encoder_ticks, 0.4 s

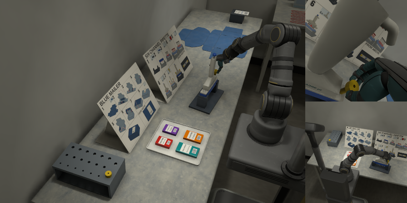R joints 80 25 25 108 26 21 -57, 361 -367 152, -1 1 -100, 90 -43 -2, 16, tips 11 25 104, 20 54 105, 4 54 104. Torso joints 573. Base. Camera 172 974 991, 30 -72 -63, -92 -39 2
2959,2338,2332,3272,2348,2284,1402,16,11,25,104,20,54,105,4,54,104,573,0,0,2048

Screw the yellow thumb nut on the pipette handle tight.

2939,2321,2316,3293,2347,2248,1451,17,11,24,104,20,55,105,4,55,104,572,0,0,2048
